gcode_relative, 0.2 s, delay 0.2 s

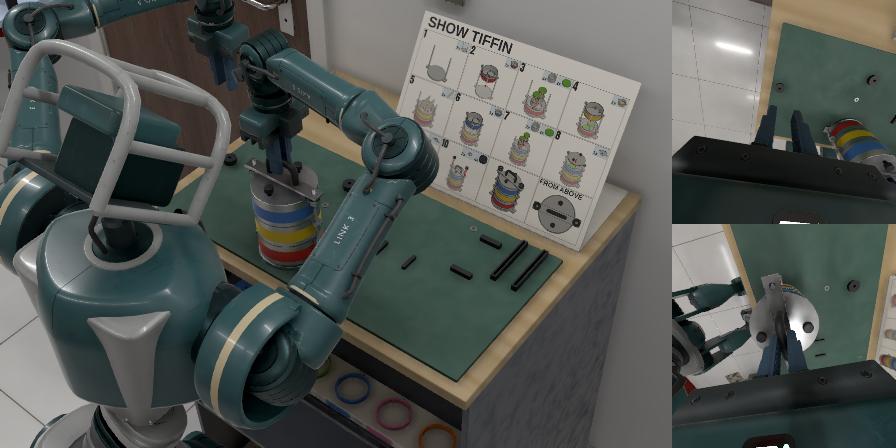R 391 68 198, 1 -1 -100, 100 0 1, 11. L 512 308 199, 1 0 -100, -1 -100 0, 21. Base. Camera -457 -809 1177, 55 49 -68, 63 -77 -6

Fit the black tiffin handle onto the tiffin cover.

T1 G91 G1 X0.0 Y-0.5 Z-0.7 A0.0 B0.0 C0.0 S0.0
